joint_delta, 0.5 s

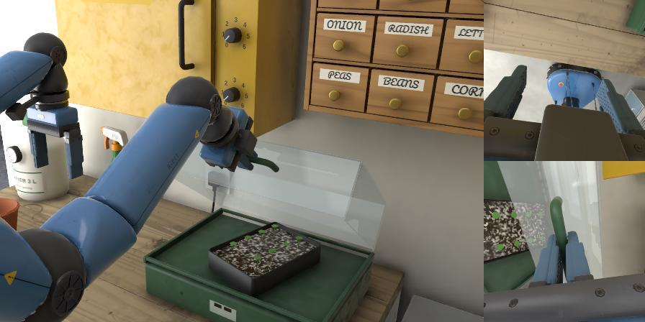R joints -6 40 78 -1 -66 94, 812 -149 325, 79 6 -62, 62 0 79, 12. L joints 0 49 66 0 -115 0, 684 216 272, 0 0 -100, 0 -100 0, 94. Torso joints 818. Camera 109 -561 612, 81 48 -34, 52 -85 3

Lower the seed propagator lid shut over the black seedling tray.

R492365598485591508488 L500498504500498500500
